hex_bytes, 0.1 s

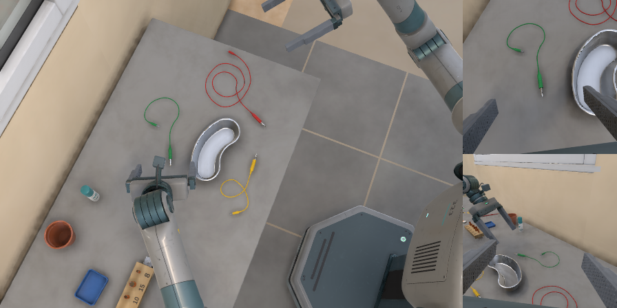R 119 977 630, -87 29 -41, -37 16 91, 128. L -168 1163 319, -3 82 57, 100 0 6, 128. Camera 2119, 0 96 30, 100 0 0

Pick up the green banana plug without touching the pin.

800800800800800800000800804850800800800500
